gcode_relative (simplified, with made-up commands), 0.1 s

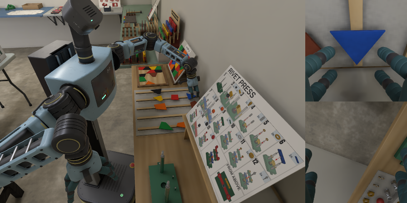R 250 -402 229, -1 0 -100, 73 68 0, 112, tips 19 -66 131, 19 66 131, -19 66 131, -19 -66 131. L 532 392 38, 22 7 -97, -29 96 0, 54, tips 18 35 131, 19 -35 131, -19 -35 131, -19 35 131. Base. Camera 486 -607 747, -18 75 -63, 97 23 0

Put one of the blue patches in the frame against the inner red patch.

T2 G91 G1 X0.6 Y0.2 Z-4.6 A0.0 B0.0 C0.0 S54.5
